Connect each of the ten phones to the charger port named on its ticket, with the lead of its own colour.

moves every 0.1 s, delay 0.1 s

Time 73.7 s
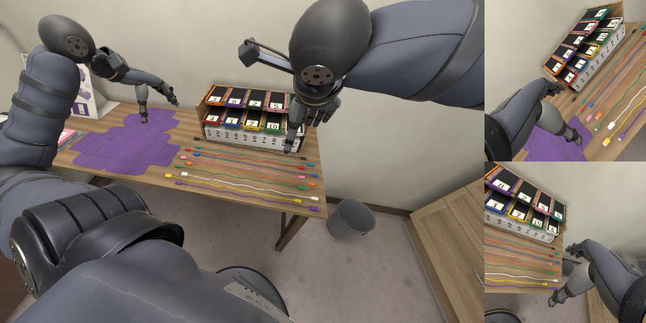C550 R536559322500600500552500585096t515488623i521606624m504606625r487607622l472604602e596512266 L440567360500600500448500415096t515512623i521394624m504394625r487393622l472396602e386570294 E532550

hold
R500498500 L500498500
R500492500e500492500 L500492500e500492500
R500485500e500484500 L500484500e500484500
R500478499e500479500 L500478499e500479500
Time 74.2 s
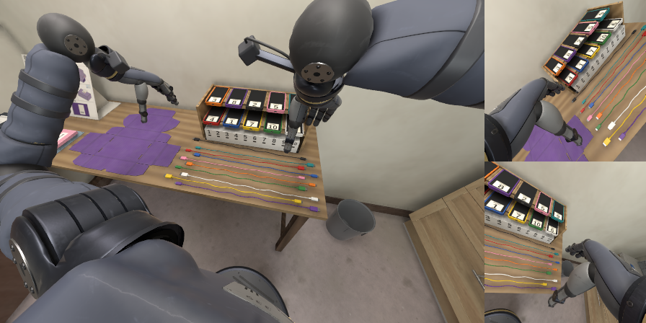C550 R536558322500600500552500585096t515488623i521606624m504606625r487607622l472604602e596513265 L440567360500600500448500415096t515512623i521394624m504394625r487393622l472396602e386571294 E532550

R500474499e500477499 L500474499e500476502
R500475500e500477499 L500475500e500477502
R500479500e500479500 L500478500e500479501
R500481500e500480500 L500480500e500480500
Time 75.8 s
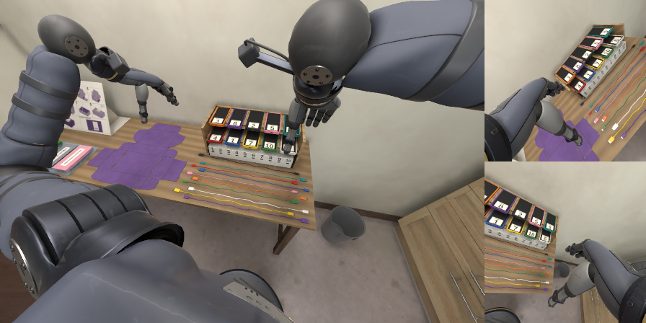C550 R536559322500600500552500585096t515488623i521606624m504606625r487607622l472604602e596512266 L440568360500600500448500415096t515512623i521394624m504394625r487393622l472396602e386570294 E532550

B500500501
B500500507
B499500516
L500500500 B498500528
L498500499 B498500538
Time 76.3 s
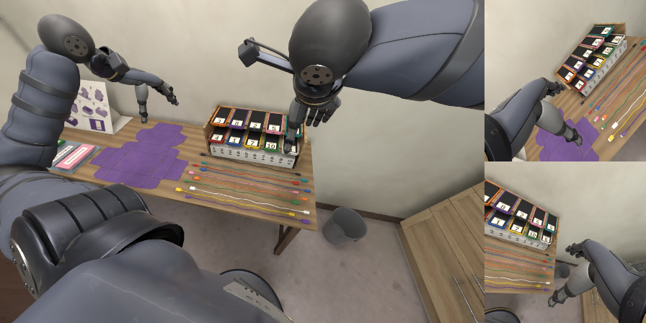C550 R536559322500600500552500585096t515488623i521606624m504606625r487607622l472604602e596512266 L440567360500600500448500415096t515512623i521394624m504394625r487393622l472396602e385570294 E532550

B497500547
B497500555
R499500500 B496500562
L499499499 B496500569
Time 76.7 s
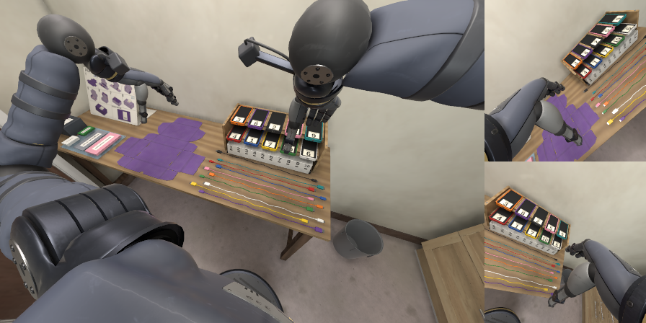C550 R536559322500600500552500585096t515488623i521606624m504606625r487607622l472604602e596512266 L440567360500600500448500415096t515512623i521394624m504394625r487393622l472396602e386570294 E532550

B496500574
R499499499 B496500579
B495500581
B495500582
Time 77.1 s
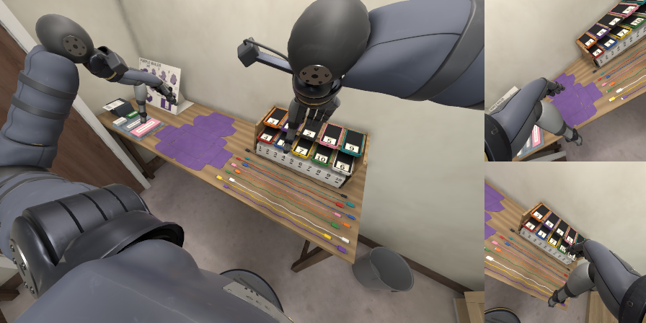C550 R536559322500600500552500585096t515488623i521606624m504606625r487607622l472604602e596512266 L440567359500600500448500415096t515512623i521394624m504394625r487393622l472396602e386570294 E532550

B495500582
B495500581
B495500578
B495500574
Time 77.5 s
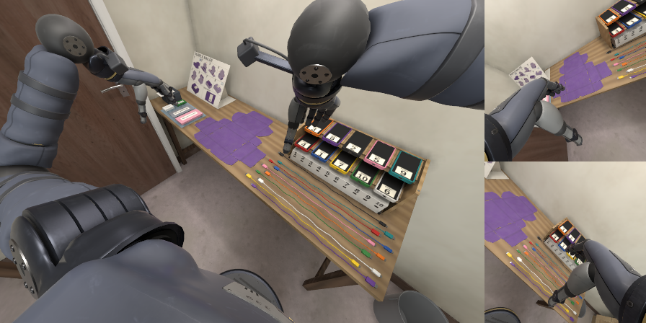C550 R536559322500600500552500585096t515488623i521606624m504606625r487607622l472604602e596512266 L440567359500600500448500415096t515512623i521394624m504394625r487393622l472396602e386570294 E532550

B496500568
B496500562
L501500500 B497500554
B497500545
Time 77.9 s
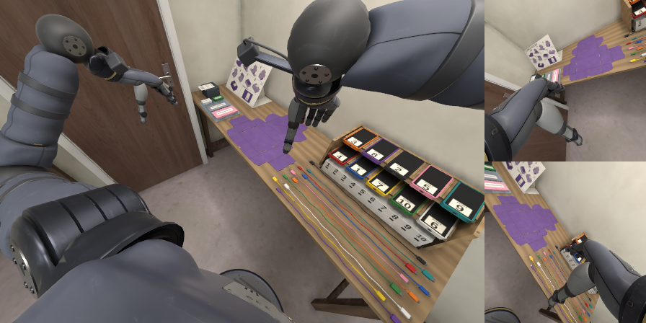C550 R536559322500600500552500585096t515488623i521606624m504606625r487607622l472604602e596512266 L440567359500600500448500415096t515512623i521394624m504394625r487393622l472396602e386570294 E532550

L502500500 B498500535
B498500525
R502500499 B499500515
L502499500 B502500507
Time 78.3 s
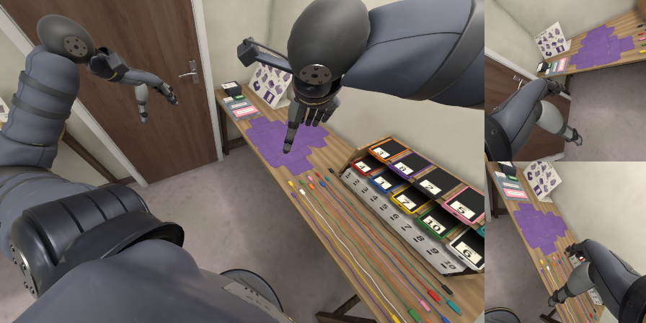C550 R536559322500600500552500585096t515488623i521606624m504606625r487607622l472604602e596512266 L440567360500600500448500415096t515512623i521394624m504394625r487393622l472396602e386570294 E532550

B511500506
L502500501 B525500513
B540501522
B552501528
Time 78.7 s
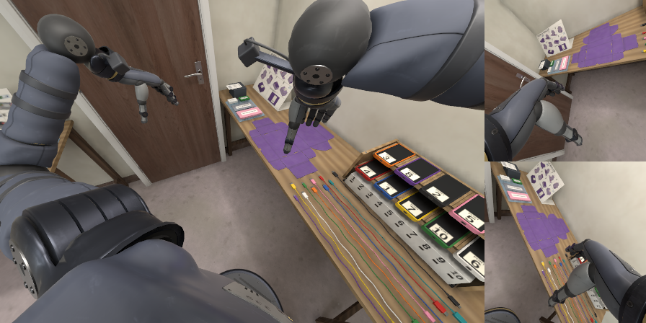C549 R536558322500600500552499585096t515488623i521606624m504606625r487607622l472604602e597512268 L440567360500600501448501415096t515512623i521394624m504394625r487393622l472396602e387570296 E532550

B557501529
B556501529
L499499499 B550501528
B540501523
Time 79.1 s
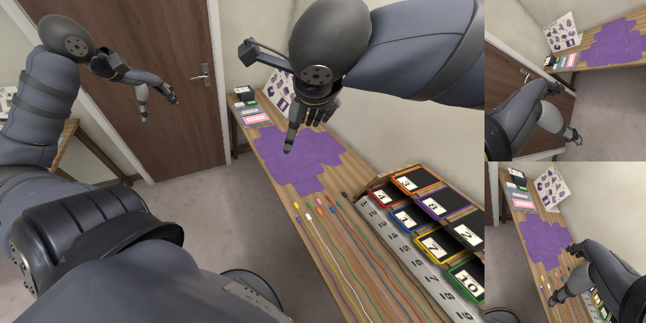C550 R536559322500600500552500585096t515488623i521606624m504606625r487607622l472604602e597512268 L440568359500600500448500415096t515512623i521394624m504394625r487393622l472396602e386570295 E532550

B525500514
L499499497 B509500504
B500500493
B498500481
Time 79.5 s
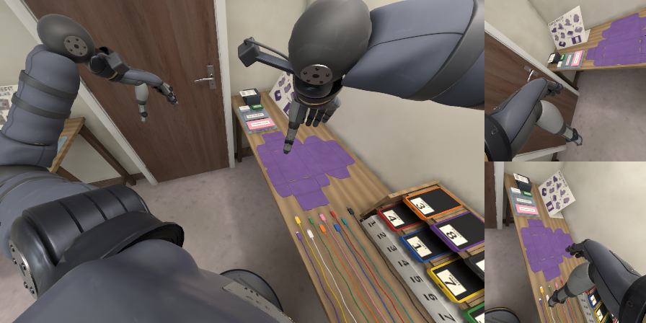C550 R536559322500600499552501585096t515488623i521606624m504606625r487607622l472604602e596512264 L440568359500600500448500415096t515512623i521394624m504394625r487393622l472396602e386570293 E532550

B499500468
R504501502 L503500502 B499500457
B499500447
L503500501 B498500438
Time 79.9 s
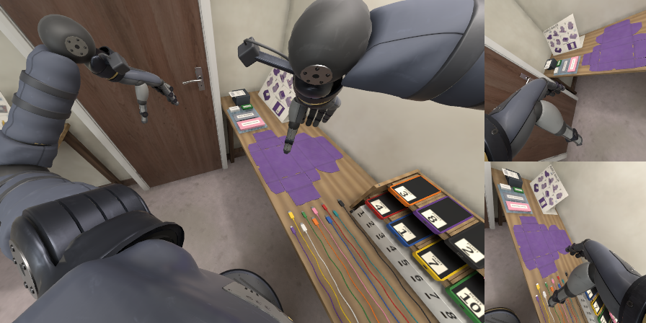C549 R536559322500600500552500585096t515488623i521606624m504606625r487607622l472604602e597512266 L440567360500600500448500415096t515512623i521394624m504394625r487393622l472396602e386570295 E532550

R500499497 B498500431
B498500426
R501499498 B498500422
B498500420
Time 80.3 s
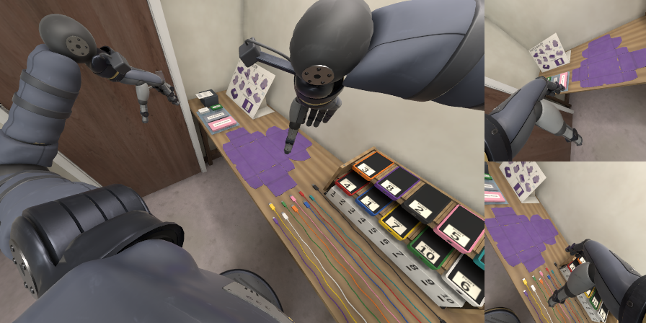C550 R536559322500600500552500585096t515488623i521606624m504606625r487607622l472604602e598512263 L441567360500600500448500415096t515512623i521394624m504394625r487393622l472396602e388570298 E532550

B498500420
L501500500 B498500422
B498500426
B499500433
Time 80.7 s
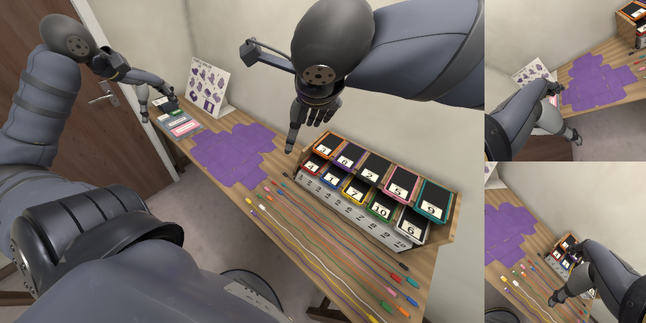C550 R536559322500600500552500585096t515488623i521606624m504606625r487607622l472604602e596512265 L441567360500600500448500415096t515512623i521394624m504394625r487393622l472396602e386569294 E532550

L499500499 B499500440
B499500449
L498500500 B499500459
R498500500 B499500471
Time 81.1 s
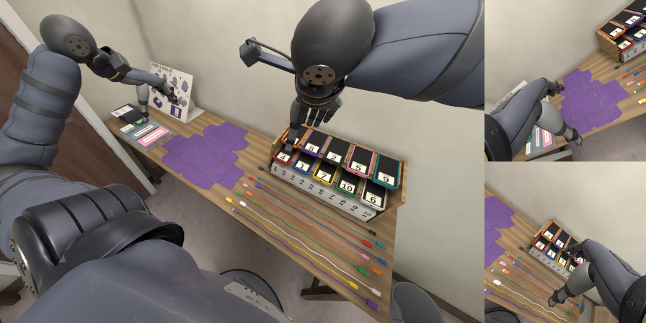C550 R536559322500600500552500585096t515488623i521606624m504606625r487607622l472604602e596512265 L441567360500600500448500415096t515512623i521394624m504394625r487393622l472396602e386570295 E532550

B499500482
hold
L498500499
hold
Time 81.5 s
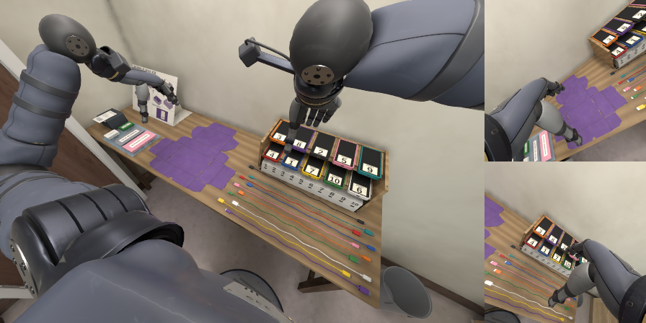C549 R536559322500600500552500585096t515488623i521606624m504606625r487607622l472604602e596512266 L440567360500600500448500415096t515512623i521394624m504394625r487393622l472396602e386570295 E532550

hold
hold
hold
E488504
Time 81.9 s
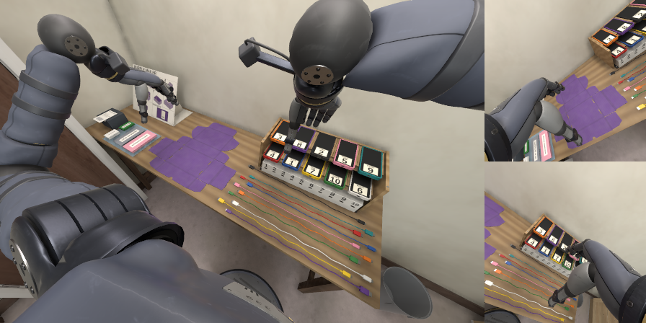C550 R536559322500600500552500585096t515488623i521606624m504606625r487607622l472604602e596512266 L440567360500600500448500415096t515512623i521394624m504394625r487393622l472396602e386570294 E532550

E465511
E440518
E429521
E442517
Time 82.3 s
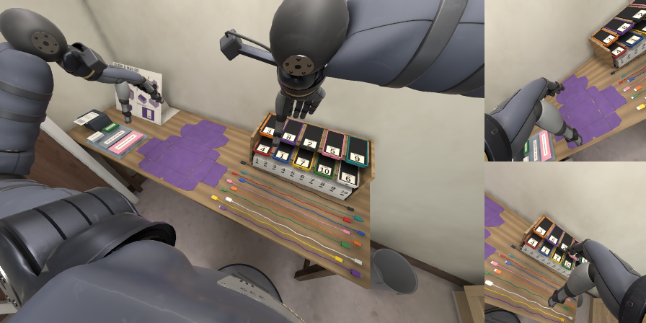C552 R526558326500600500542500591096t515488623i521606624m504606625r487607622l472604602e592512276 L426567352500600500458500409096t515512623i521394624m504394625r487393622l472396602e379569281 E525552

hold
hold
hold
hold
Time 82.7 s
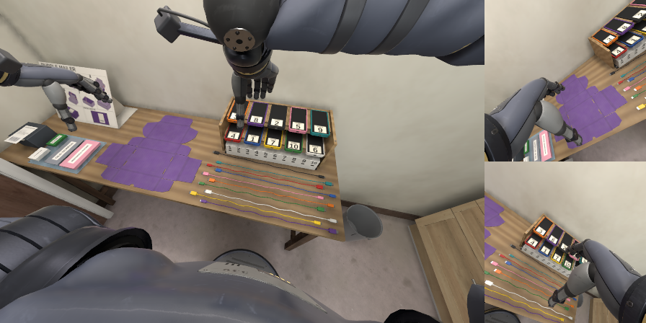C555 R507557329500600500524500597096t515488623i521606624m504606625r487607622l472604602e581510293 L404565336500600500476500403096t515512623i521394624m504394625r487393622l472396602e372568257 E514555

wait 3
Rm500498500
Ri498500500m500481499r500489501l500498501
Ri496500500m500456485r500458494l502476507
Ri495500500m502446462r502437467l506446496
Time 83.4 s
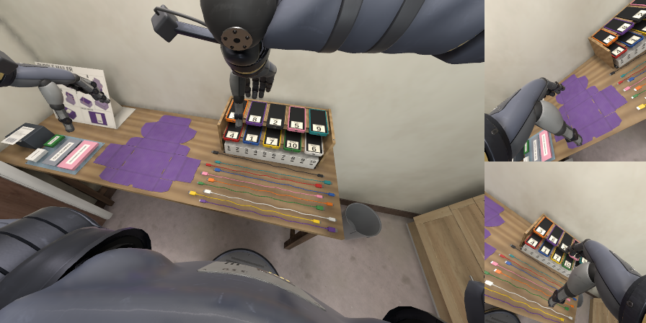C555 R506557329500600500523500597096t515488623i521606624m504600625r487604622l472604603e581510294 L403565335500600500477500403096t515512623i521394624m504394625r487393622l472396602e372568256 E514555

Rm502461457r503451448l507440468
Ri498500500m502484471l505464455
Rl501490466
Rm500499494l500501485
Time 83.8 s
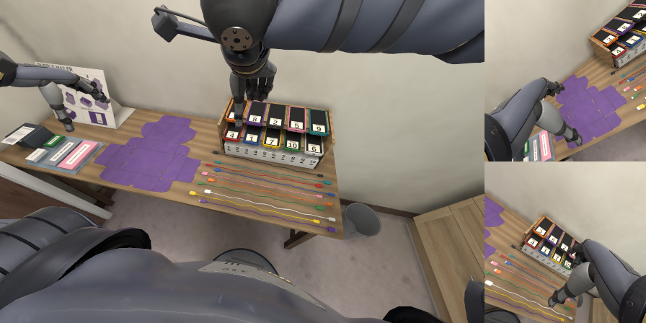C555 R506557329500600500523500597071t515488623i516604624m506544581r490539574l479538576e581510294 L403565335500600500477500403096t515512623i521394624m504394625r487393622l472396602e372568256 E514555

Rm500500495r500501495
Rl500501497 Lt507496501i500497499m500499500
Lt537474501i501491496m500491499r500496499
Lt557443487i503475486m500478495r499487495l497496497
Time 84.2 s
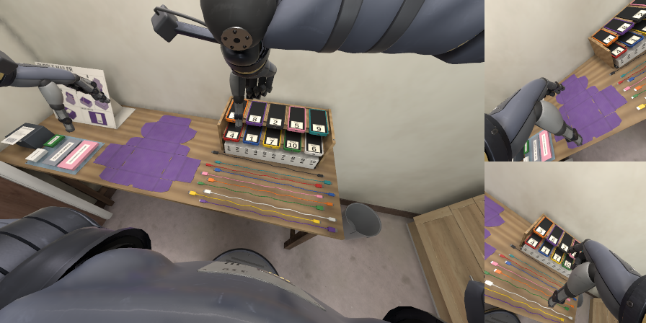C555 R506557329500600500523500597072t515488623i515606624m506544575r490540568l479539561e581510294 L403565335500600500477500403096t515512623i521394624m504394625r487393622l472396602e372568256 E514555

Lt548419466i505470479m500462483r497472485l494491493
Lt508414454i504473478m500466480r496470480l490484486
Lt485441465i503485485m501479484r496480485l491484485
Li501495495r498491492l495493493
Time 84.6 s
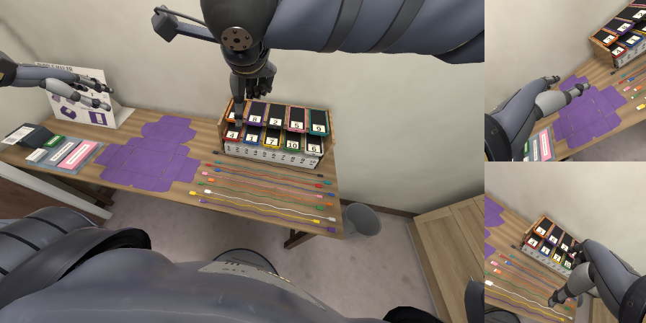C555 R506557329500600500523500597072t515488623i515606624m506544574r490540566l478539559e581510294 L403565335500600500477500403062t579442602i525368609m504361614r485371611l468391599e372568256 E514555

Lt488492497i499501501m500499499l498498497
Lt495506506i493524518m499522515r500508507l499502501
Lt493521512i491558526m499575518r503555521l502524513
Lt484535511i493577518m501600483r506593498l510562506
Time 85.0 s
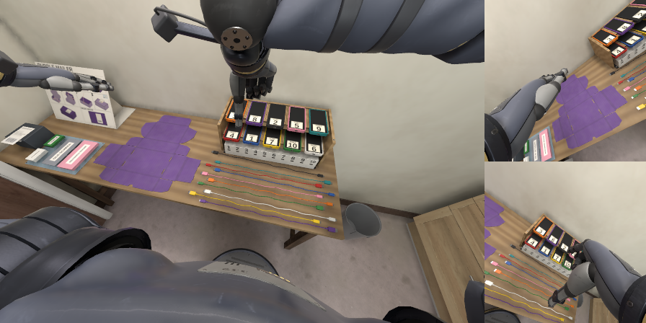C555 R506557329500600500523500597072t515488623i515606624m506544574r490540566l478539559e581510294 L403565335500600500477500403024t558400578i523368609m504354609r483359602l461383592e372568256 E514555

Lt472542500i498558504m503575454r507584457l515573475
Lt473535493i500528497m502530456r504543448l511549458
Lt482522494i500507499l508514468
Lt493509496i500504499l503501488
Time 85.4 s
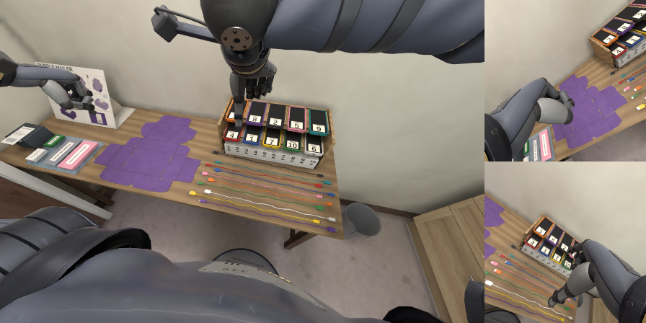C555 R506557329500600500523500597072t515488623i515606624m506544574r490540566l478539559e581510294 L403565335500600500477500403000t531445585i517447626m506455580r490459576l475461575e372568256 E514555

Rt500501500i500499500 Lt496502498r500500497l501500495
R504505499500499500500t500509502i500491502 L506503500500501500500t497502499i501504499l500500496
R511512499500498500500t500513501i500488501 L516509500500502500500t498502499
R520521498501496500500t500514499i500485496 L527515500500503500500t499501499
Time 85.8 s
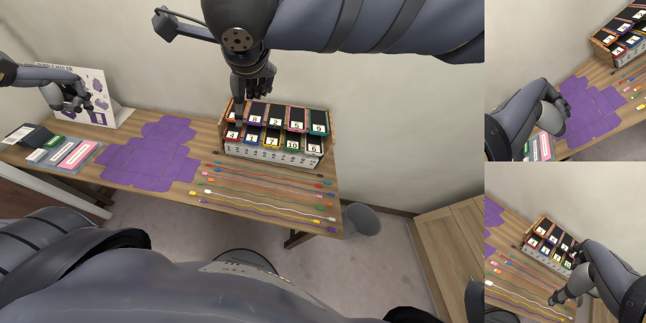C555 R506558329500600500523500597067t515491624i515602625m506544574r490540566l478539559e581511294 L404566335500600500477500403000t522455581i517450625m506456575r490460566l478462561e372568256 E514555

R529529498501494500500t500511494i500488491 L535519501501504500500i500501500
R534536497501493500500t500511488i501487483 L542523501501505500500
R536538496501492500500t501511485i501489487 L546526501501506500500
R537540496501492500500t501511488i501490493 L548527500501506499500
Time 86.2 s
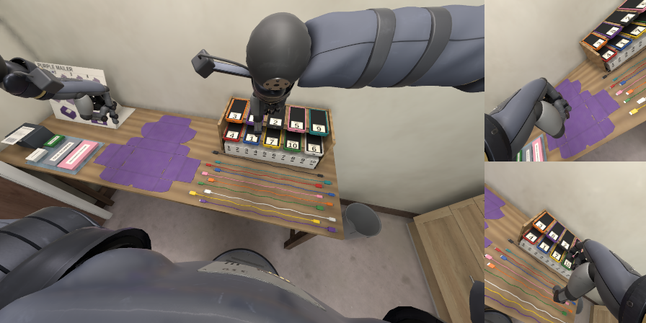C555 R517569328500600501515499599039t516509618i516582615m506544574r490540566l478539559e594518292 L417574335500600501471501404000t521456580i518452624m506456575r490460566l478462560e372568256 E514555

R537540496501492500500t501510494i500495499 L548527500501506499500
R536540496501492500500t500509496i501493497m500500499r500500499l501500499 L548527501501506499500
R536540496502492500500t500503499i500497500m501500500r499500500l501500500 L548527501502506499500
R537540496502492500500t500501500m500500501r500500501 L548528501502506499500
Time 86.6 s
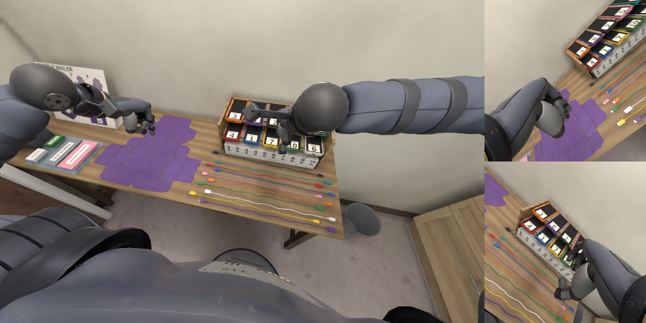C555 R532586326500600503503497600020t517522607i517571607m506544574r490540566l479539559e611529285 L438585336500600502463502407000t521456580i517452624m506456575r490460566l478462560e371561262 E514555

R537540496501492500500i500500501m500500501r500500501 L547527501501506499500
R537540496501492500500t500503499i501495498m500500499r500500499 L547527502501506499500e515450546
R537540497501492500500t501514495i503485493m500500497r500500497l500500498 L548527502501506499500e524452553
R535538497501492500500t500501500i500501500m499500500r500501500l500500501 L549528501501506499500e536453559
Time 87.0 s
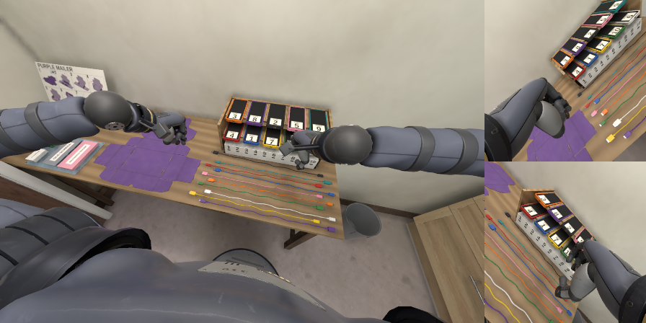C555 R548603325500600505491495599017t517524606i517568607m506544574r490540566l479539559e626541273 L458597337501600503455504411000t521456580i517452624m506456575r490460566l478462560e374543277 E514555

R532535497501493500500t500496502m500500501r500500501l500500501 L548527502502506499500e547456560
R527529497501495500500i498509504 L548527502502506499500e557466559
R520521498501496501500t500497501 L548527502501506499500e560478554
R512512499 L545526501501506499500e559490546
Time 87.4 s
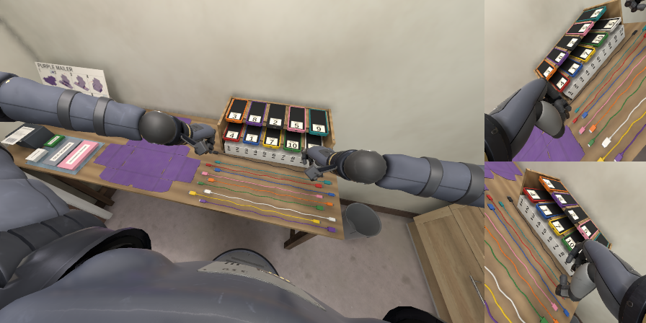C555 R560617324499600506481494598015t517526606i517568607m506544574r490540566l479539560e635549259 L475608337502600504448505415000t521456580i517452624m506456575r490460566l478462560e393525302 E514555

L540523501501505499500e550502536
L533518501501504499500e538510526
L526514501501503499500e530507518
R499500499 L516509500e522502511
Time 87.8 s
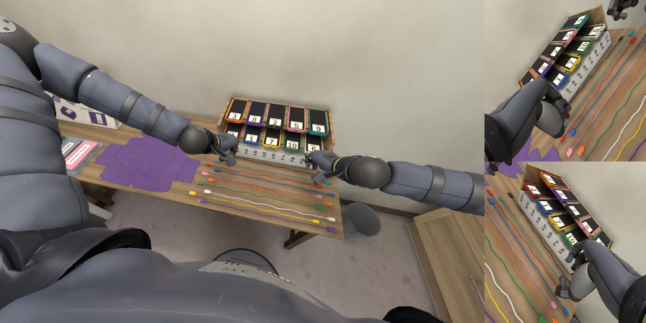C555 R564622323498600506479493597017t517524607i517570608m506544574r490540566l479539560e636550256 L495619338503600505440506420000t521456580i517452624m506456575r490460566l478462560e414524318 E514555

L507504500500501499500e510499504
hold
hold
hold
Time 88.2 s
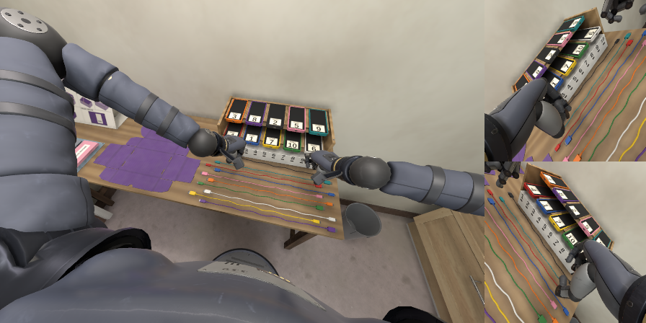C555 R564622323498600506479493598017t517524607i517570608m506544574r490540566l479539560e636550256 L500622338504600505439507421000t521456580i517452624m506456575r490460566l478462560e420524321 E514555

hold
hold
L499499500
L495499502501500501500
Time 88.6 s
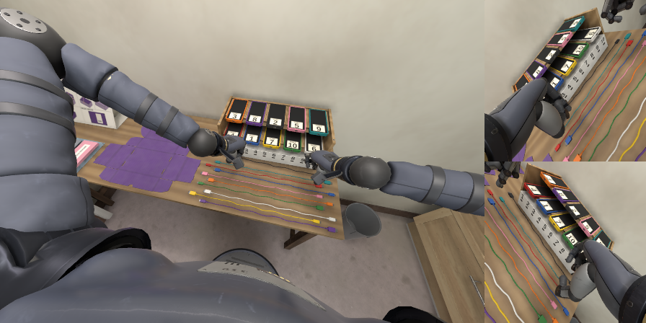C555 R564622323498600506479493598017t517524607i517570608m506544574r490540566l479539560e636550256 L500621338504600505439507421000t521456580i517452624m506456575r490460566l478462560e420524321 E514555

L490499504502500503500e493499497
L485498506502501504500e488498494
L481497508502502504500e486497492
L477496509503502505500e483496490
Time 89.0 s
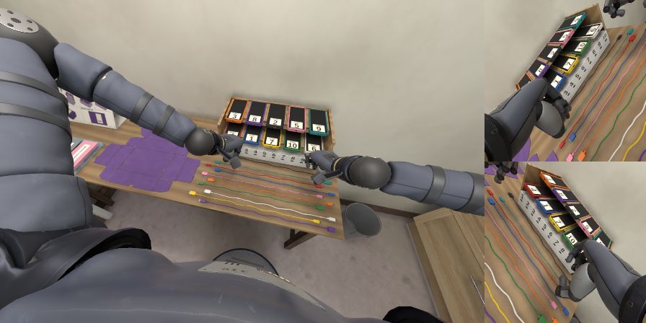C555 R564621323498600506479493598017t517524607i517570608m506544574r490540566l479539560e636550256 L496621340501600507438506421000t521456580i517452624m506456575r490460566l478462560e417524320 E514555

L472496510503502506500e480496487
R500500500 L468496509503502507500e476497484
L466495509503503508500e473498482
L464495507503504508500e472499480
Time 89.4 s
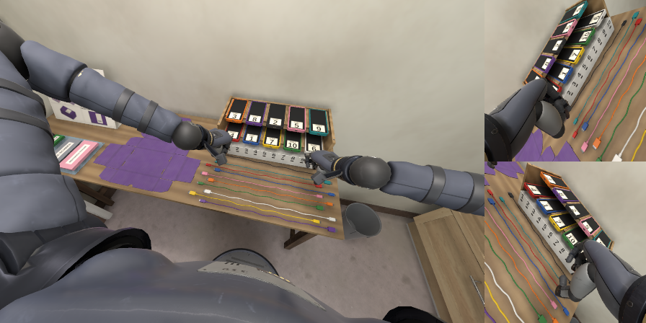C555 R564621323498600506479493598017t517524607i517570608m506544574r490540566l479539560e636550256 L484619344493599511436504424000t521456580i517452624m506456575r490460566l478462560e408522314 E514555

L463495506503505508500e471500477
L463496503503505507500e471503475
L464497500502506506500e469507472
L465497498502507506500e468510469
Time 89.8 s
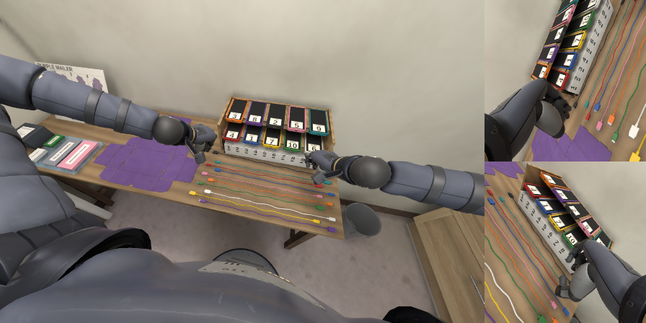C555 R564621323498600506479493598017t517524607i517570608m506544574r490540566l479539560e636550256 L468617346483597516430500428000t521456580i517452624m506456575r490460566l478462560e396523304 E514555

L468499496502508505500e470515468
L473501493502510504500e471519467
L479502491502511502500e473524466
L486504489503512500500e477529467
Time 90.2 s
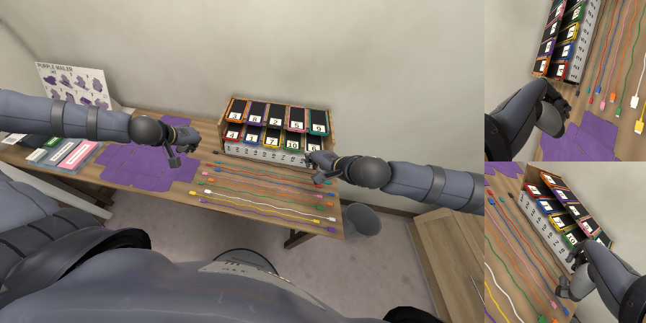C555 R564621323498600506479493598017t517524607i517570608m506544574r490540566l479539560e636550256 L455617345479595522422497437000t521456580i517452624m506456575r490460566l478462560e383529290 E514555

L492505489504514499500e479533467
L497506490506515500500e483536470
L499508493508516501500e488538473
L500511496510517503500e492537476
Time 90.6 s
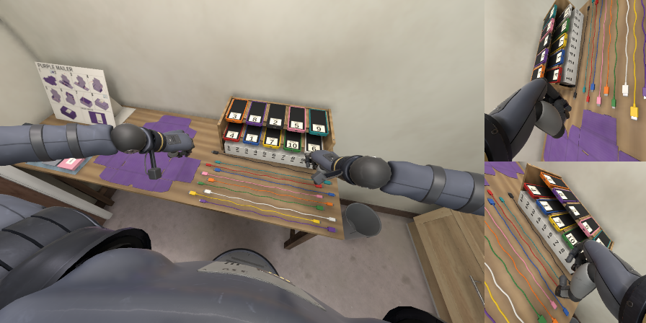C555 R564621323498600506479493598017t517524607i517570608m506544574r490540566l479539560e637550256 L451619341484594531412501453000t521456580i517452624m506456575r490460566l478462560e374543276 E514555

L500513499511518505500e497536481
L502515501513519507500e500538484
L505516503514519508500e502536488
L507517502514519509500e505536490
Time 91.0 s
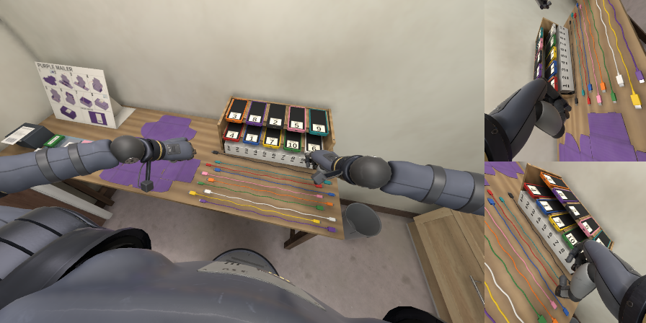C555 R564621323498600506479493598017t517524607i517570608m506544574r490540566l479539560e636550256 L451624340489587549403500478000t521456580i517452624m506456575r490460566l478462560e372559268 E514555

L511516502514520509500e507534493
L516515502514520508500e509533495
L520514502515520507500e511533497
L524512501515520507500e512532498
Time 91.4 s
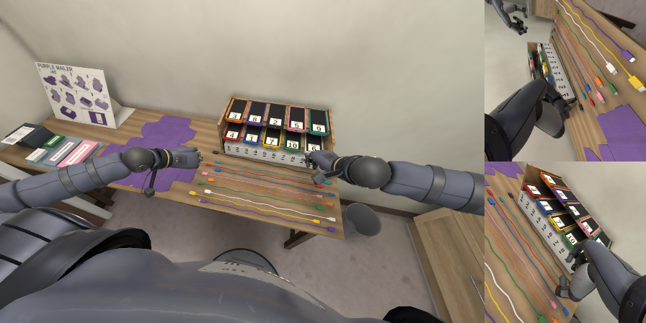C555 R564621323498600506479493598017t517524607i517570608m506544574r490540566l479539560e636550256 L456630342496574568401490505000t521456580i517452624m506456575r490460566l478462560e374574264 E514555

L527510500515520507500e514530501
L529507500516519506500e514527502
L531506499515518505500e515525503
L532504499515518505500e515523504
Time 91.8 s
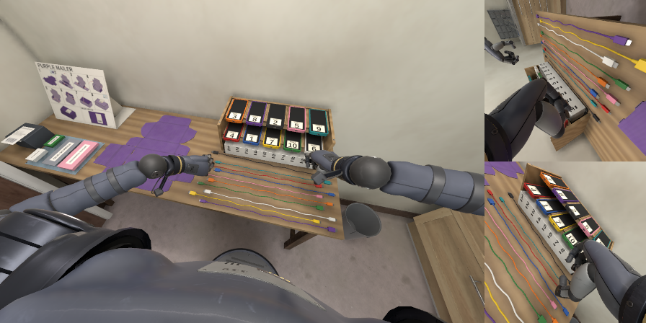C555 R564621323498600506479493598017t517524607i517570608m506544574r490540566l479539560e636550256 L468634343511557582407476529000t521456580i517452624m506456575r490460566l478462560e380587264 E514555

L532502499515517504500e515521505
L531501498514516503500e515519506
L529499497513514503500e514517506
L527498497512513503500e513514506
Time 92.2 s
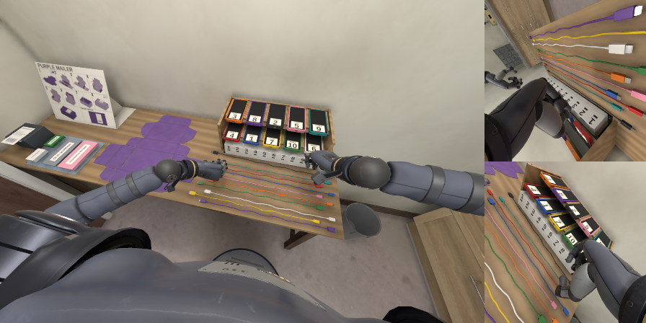C555 R564622323498600506479493598017t517524607i517570608m506544574r490540566l479539560e636550256 L482635343529540587418462544000t521456580i517452624m506456575r490460566l478462560e387596266 E514555

L524498496511512502500e512512505
L521497497509510501500e511510505
L519498497508508501500e509509505
L515498498507506501500e508506504
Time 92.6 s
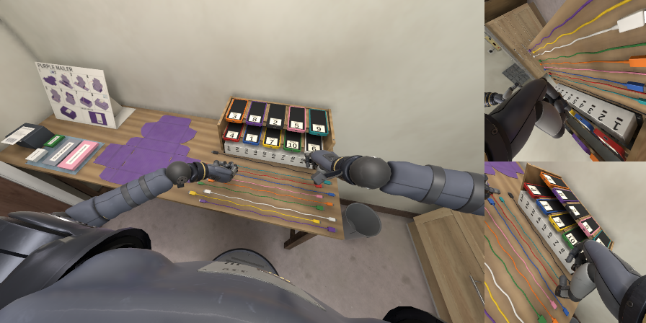C555 R564621323498600506479493598017t517524607i517570608m506544574r490540566l479539560e636550256 L492634342541528587427453550000t521456580i517452624m506456575r490460566l478462560e392602269 E514555

L511498498505505501500e506504503
L507498498503503501500
hold
hold
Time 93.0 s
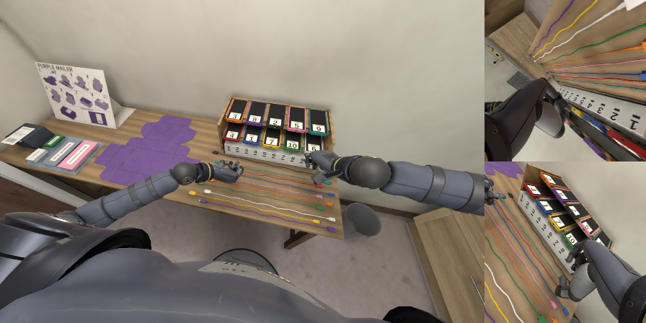C555 R564622323498600506479493598017t517524607i517570608m506544574r490540566l479539560e636550256 L499632341548521585433447551000t521456580i517452624m506456575r490460566l478462560e395604270 E514555

hold
R499500500 L500500500
R498500499
R496501497498500502500
R494503495496500505500
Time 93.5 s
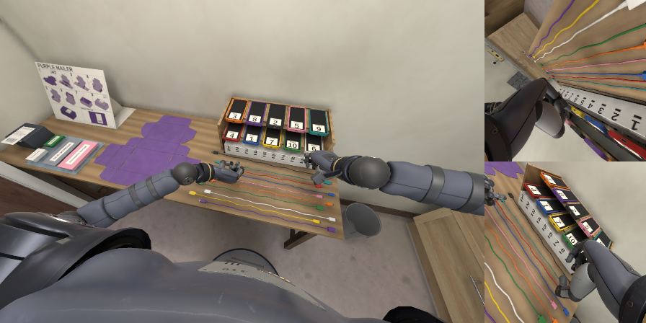C555 R564622323498600506479493598017t517524607i517570608m506544574r490540566l479539560e636550256 L499632341548521585433447551000t521456580i517452624m506456575r490460566l478462560e395605270 E514555

R491504494495501508500
R488504492493502510500
R485503490492502512500e499507499
R482502489490502514500e500509498
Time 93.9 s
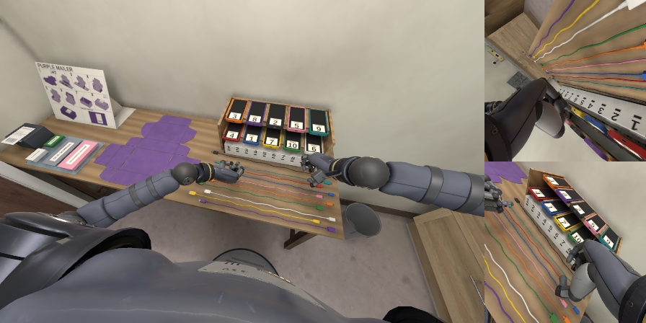C555 R560623320488599499481499598017t517524607i517570608m506544574r490540566l479539560e636551256 L499632341548521585433447551000t521456580i517452624m506456575r490460566l478462560e395605270 E514555

R480500489489503516500e500509498
R478498489489504518500e500508498
R476495489488505521500e500509497
R475491490487506523500e501509496
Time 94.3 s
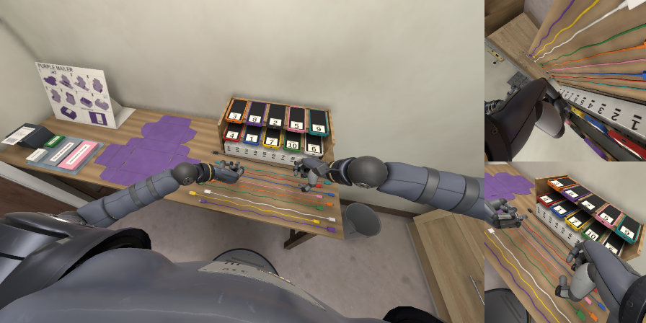C555 R551623315466593485484510598017t517524607i517570608m506544574r490540566l479539560e636555255 L499632341548521585433447551000t521456580i517452624m506456575r490460566l478462560e395605270 E514555

R474487492486508524500e500510497
R475483496486509526500e500512496
R476478500486510528500e500513495
R480474504485512529500e500513494
